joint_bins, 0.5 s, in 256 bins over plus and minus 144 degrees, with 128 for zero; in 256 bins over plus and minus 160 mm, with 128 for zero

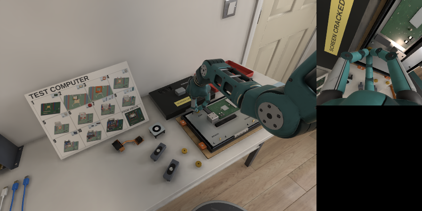R joints -38 10 77 9 -48 165, 408 269 54, 0 0 -100, -66 -75 0, 5, tips 0 -10 153, 9 5 152, -9 5 152. Torso joints 829. Base. Camera -114 183 559, 65 36 -67, 37 -92 -13

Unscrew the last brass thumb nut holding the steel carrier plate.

133 132 121 150 120 89 9 128 128 128 128 128 128 128 128 128 128 128 128 128
